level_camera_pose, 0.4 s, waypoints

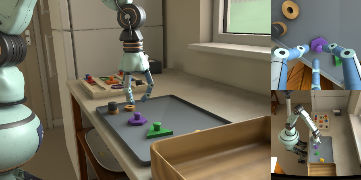R -12 240 796, -1 100 1, 58 1 -81, 35, tips 0 -26 146, 22 12 147, -22 13 146. Base. Camera 321, -1 26 97, 100 5 0
R497560449499600501558501419035t500500500i500500500m500500500 B500500500

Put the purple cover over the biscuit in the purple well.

R498561445500600500558500419035
